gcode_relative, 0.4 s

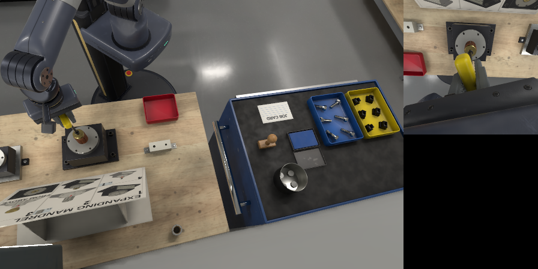R 229 -474 251, 0 -1 -100, -44 -90 1, 17. Base. Camera 631 -583 936, -9 39 -92, 84 52 14

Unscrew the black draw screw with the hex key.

G91 G1 X0.0 Y-0.2 Z-6.4 A0.0 B0.0 C0.0 S0.4
